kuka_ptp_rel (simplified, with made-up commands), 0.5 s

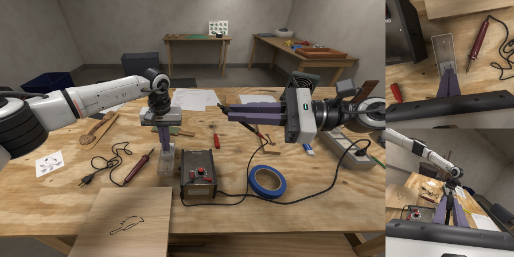R joints 44 61 -36 112 -56 42 -64, 497 -107 248, 34 92 -19, 91 -28 29, 18. L joints 89 16 -91 63 -90 88 -132, 573 101 43, 0 0 -100, -2 100 0, 1. Torso joints 390. Base. Head 0 39. Camera 156 0 470, 78 0 -63, 0 -100 0

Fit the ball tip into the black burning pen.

R: GRIP(0.0)
L: PTP_REL {A1 3.15, A2 8.41, A3 10.21, A4 10.74, A5 8.36, A6 -1.32, A7 -3.47}
L: GRIP(0.0)
